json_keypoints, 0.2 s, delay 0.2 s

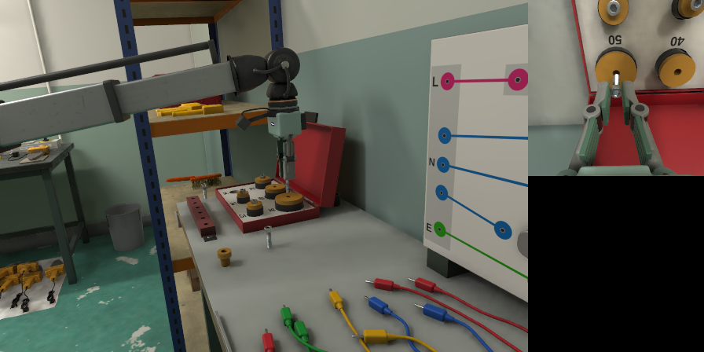R 906 -143 104, 0 0 -100, 1 100 0, 13. Camera 611 -871 310, 30 92 -26, 94 -33 -8
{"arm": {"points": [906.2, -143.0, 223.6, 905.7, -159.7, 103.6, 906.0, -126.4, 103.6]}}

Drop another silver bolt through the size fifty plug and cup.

{"arm": {"points": [906.0, -139.3, 199.6, 906.1, -151.7, 79.9, 906.3, -131.7, 79.5]}}
